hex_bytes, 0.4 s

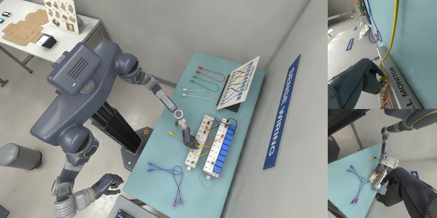R -310 874 40, 55 82 -16, 27 0 96, 14, tips 15 26 124, 15 68 125, 6 43 74, -10 40 66, -22 39 59. L 83 1167 292, 82 39 -42, 45 2 89, 0, tips 10 -41 122, 15 -62 126, 6 -45 62, -10 -43 56, -22 -42 51. Base. Camera 1222, -11 89 44, 99 12 0

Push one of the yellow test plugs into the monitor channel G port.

7F180580D800800800DA58008008008008008008008008008008008008008008007A87A37C58267DF7DFFFF7859A88D678A5E891F800800800800800800800800800800801802
